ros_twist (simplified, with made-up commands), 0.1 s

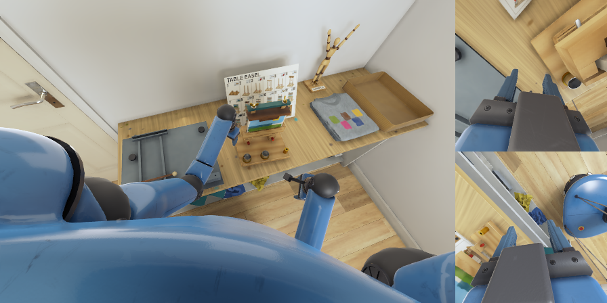R 360 -245 854, 25 -2 -97, -97 2 -25, 66. L 555 103 833, 10 -5 -99, -39 -92 0, 53. Base. Camera 94 14 1558, 47 10 -88, 21 -98 0

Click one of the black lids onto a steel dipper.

right_twist: {linear: {x: 0.000, y: 0.000, z: 0.000}, angular: {x: 0.00, y: 0.00, z: 0.00}}
right_gripper: {position: 0.066}
left_twist: {linear: {x: 0.097, y: 0.209, z: -0.041}, angular: {x: 0.02, y: 0.15, z: 0.03}}
left_gripper: {position: 0.053}
cmd_vel: {linear: {x: 0.000, y: 0.000}, angular: {z: 0.00}}
